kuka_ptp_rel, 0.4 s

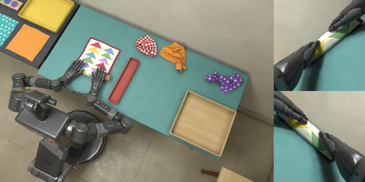R joints 51 43 -75 132 -14 -75 75, 467 -82 -13, 51 10 -86, 84 17 52, 30, tips 56 104 74, 26 144 97, 4 153 102, -18 145 97, -40 123 85. L joints 42 42 -67 133 -16 -73 69, 459 83 -17, 51 -11 -85, -83 18 -52, 29, tips 56 -104 74, 27 -143 97, 4 -153 102, -18 -145 98, -40 -122 85. Torso joints 188. Base. Camera 75 -577 1626, 26 11 -96, 42 -91 1

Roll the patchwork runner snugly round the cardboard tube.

R: PTP_REL {A1 0.53, A2 -0.29, A3 0.51, A4 -1.20, A5 0.87, A6 0.90, A7 -0.26}
R: GRIP(29.0)
R: SET_little({little_x -0.2, little_y 2.9, little_z -3.4})
L: GRIP(29.1)
